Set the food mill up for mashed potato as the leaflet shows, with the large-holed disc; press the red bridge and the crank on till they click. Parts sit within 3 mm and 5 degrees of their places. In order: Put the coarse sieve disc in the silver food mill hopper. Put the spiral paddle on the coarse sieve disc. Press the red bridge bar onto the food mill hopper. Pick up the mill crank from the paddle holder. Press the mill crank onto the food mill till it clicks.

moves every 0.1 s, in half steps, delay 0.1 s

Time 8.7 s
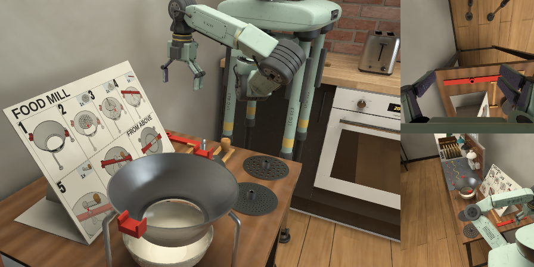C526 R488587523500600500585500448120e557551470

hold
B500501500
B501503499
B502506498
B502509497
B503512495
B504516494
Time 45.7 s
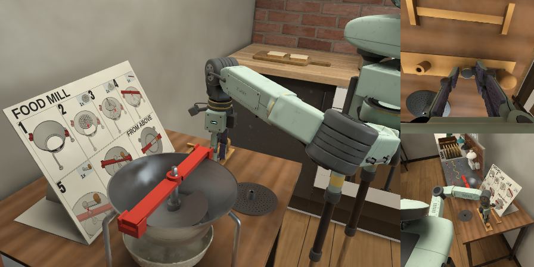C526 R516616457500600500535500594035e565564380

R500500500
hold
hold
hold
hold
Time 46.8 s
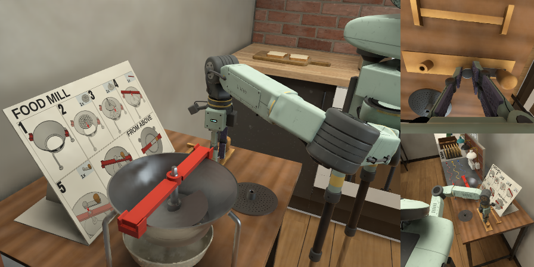C526 R516612455500600500535500594021e566562380

R485426445
R479420433
R479420429498500500500
R479422429
R477422429
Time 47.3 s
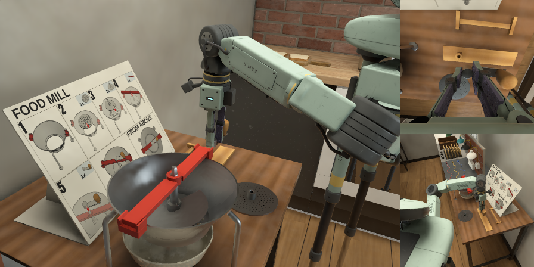C526 R511590437500600500535500594021e573555377

R477424427498502500500
R478424423
R476432421
R474442415496500502500
R472452407
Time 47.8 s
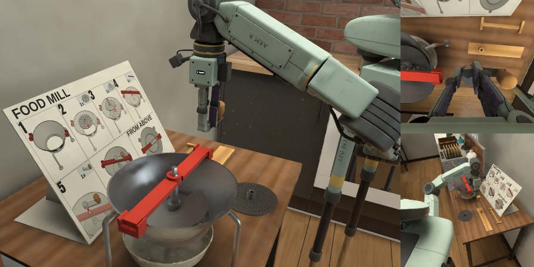C526 R504570416500600500536500593021e577549379

R470466405e510474510
R469480396e507476512
R467492394e500488510
R467500394e490496510
R467504396496502502500e481500513
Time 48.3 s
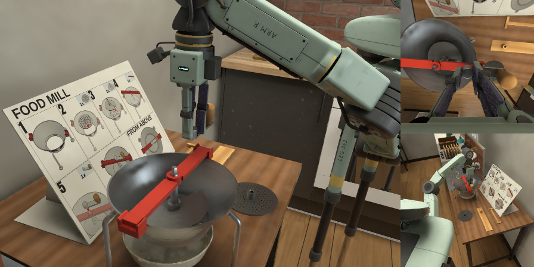C526 R496565388500600500536500593021e576546382

R472508413e479506513
R477512433e479508511
R488510461
R495504488
hold
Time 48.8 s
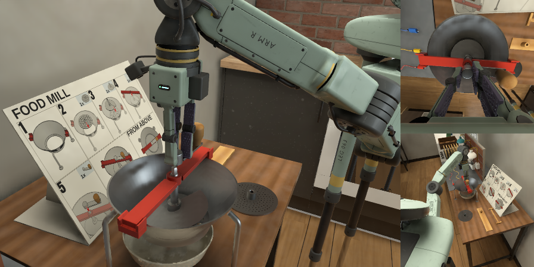C526 R492567373499600498537502593021e572547384

hold
hold
hold
R500510502
R498518502500502498500
R498520500
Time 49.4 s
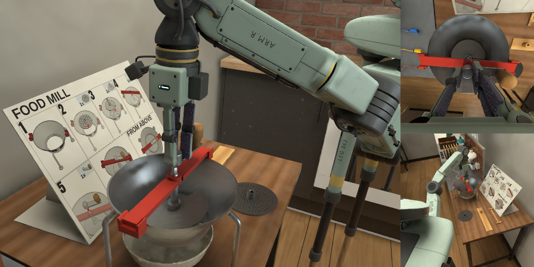C526 R492568373499600497537503593021e573548383

R498518500
R500516500
R500514502
R500508500
hold
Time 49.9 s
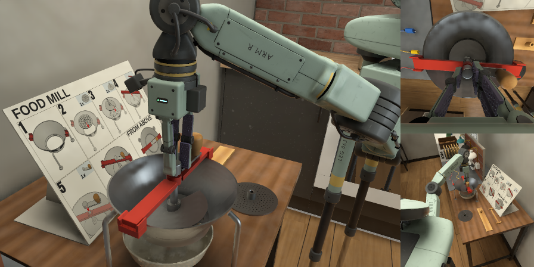C526 R492572373500600498538502593021e573549381

hold
R500510500
R500518500
R500526498
R498532498
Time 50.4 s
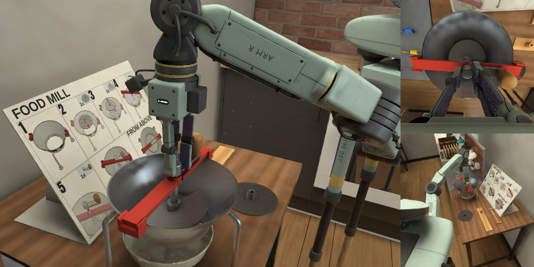C526 R492573373499600498538502593021e574550381

R498534498
R498536498
hold
R498534498
R498524498
R498512498
R500502498
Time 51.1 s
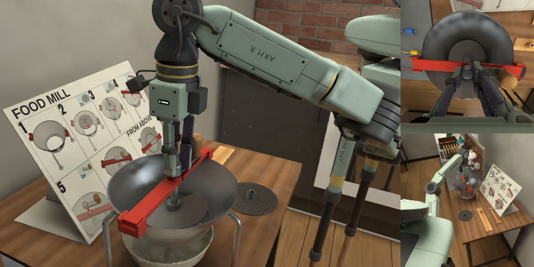C526 R492573373499600498538502593021e573550381

R500492500
R500490500
hold
hold
hold
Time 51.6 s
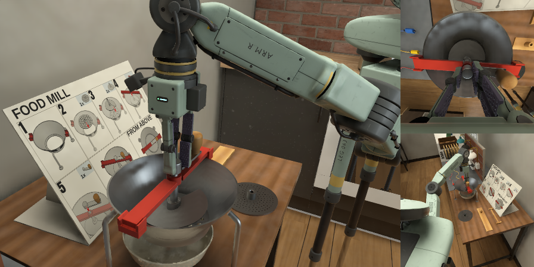C526 R492572373500600498538502593021e573549382

R500504498
R500508498500500500512
hold
R500502500
hold
R500498500
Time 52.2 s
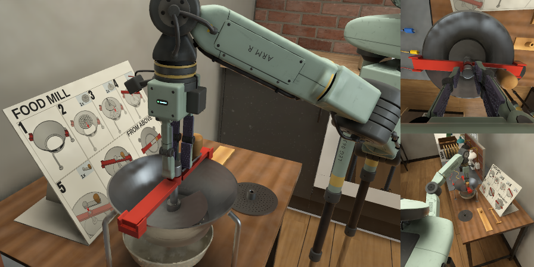C526 R492573373500600498538502593033e573549381

R500478500
R504456500500500500516
R524450503e515468513
R548456502498500500540e548462492
R576472502498500500540e580474464
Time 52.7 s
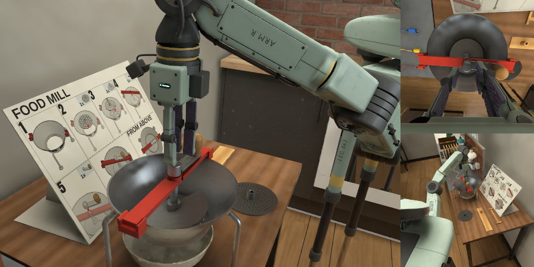C526 R495564374500600498538502593042e577543383

R596488505500500500540e601488449
R606498503502500500536
R610500505
R610502505
R606504505
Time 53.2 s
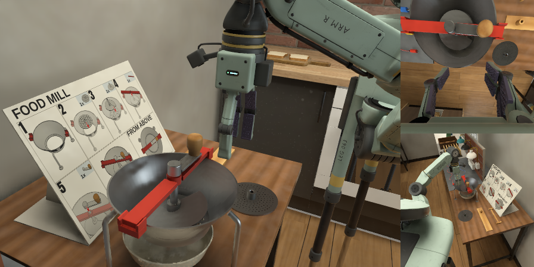C526 R522561375499600497538504592085e606541371

R586504504
R562504503
R534502502
hold
hold
